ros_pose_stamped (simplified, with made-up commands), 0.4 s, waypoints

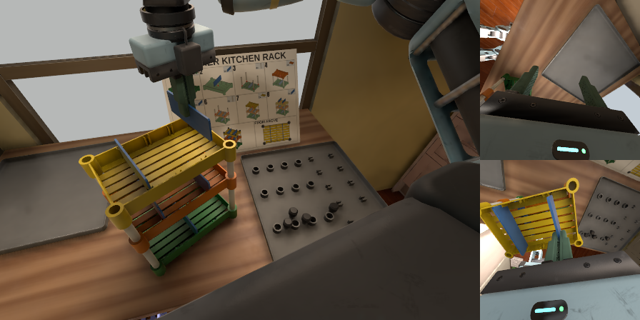R 458 -88 330, 0 0 -100, 32 -95 0, 2. L 519 340 275, 1 0 -100, 95 30 1, 80. Base. Camera 105 -33 546, 64 -29 -71, -41 -91 0
right_pose: {position: {x: 0.4579, y: -0.0876, z: 0.3303}, orientation: {x: 0.987, y: 0.161, z: -0.001, w: 0.001}}
right_gripper: {position: 0.0024}
left_pose: {position: {x: 0.5194, y: 0.3395, z: 0.2749}, orientation: {x: 0.590, y: 0.808, z: 0.003, w: 0.002}}
left_gripper: {position: 0.0803}
base: {forward: 0.0000, left: 0.0000, turn_left: 0.000}

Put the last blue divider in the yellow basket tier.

right_pose: {position: {x: 0.4575, y: -0.0710, z: 0.3155}, orientation: {x: 0.988, y: 0.152, z: -0.001, w: 0.001}}
right_gripper: {position: 0.0004}
left_pose: {position: {x: 0.5197, y: 0.3393, z: 0.2741}, orientation: {x: 0.590, y: 0.808, z: 0.002, w: 0.001}}
base: {forward: 0.0001, left: 0.0000, turn_left: 0.000}
